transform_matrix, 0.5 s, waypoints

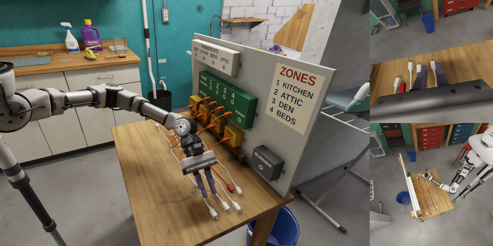R 734 -257 70, 2 -76 -65, -100 -3 0, 22. Base. Camera 494 -615 585, 34 78 -52, 91 -40 0
matrix: 0.021 -1.000 0.019 0.734 -0.649 -0.028 -0.760 -0.257 0.760 0.003 -0.650 0.070; gripper: 0.022
base: 0.000 0.000 0.000

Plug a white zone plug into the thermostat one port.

matrix: 0.003 -1.000 0.008 0.736 -0.655 -0.008 -0.756 -0.287 0.756 -0.003 -0.655 0.016
